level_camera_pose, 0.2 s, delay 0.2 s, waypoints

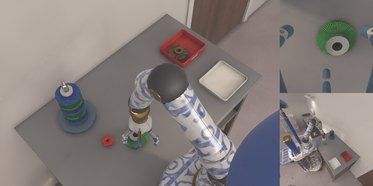R -33 1160 551, 0 100 0, -84 0 55, 122, tips 0 -69 147, 60 34 146, -60 35 147. Base. Camera 1232, -3 84 54, 100 3 0
R492790388500600500416500555122t500500500i500500500m500500500 B500500500

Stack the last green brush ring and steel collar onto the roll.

R492800388500600500416500555123i500501500m500501500
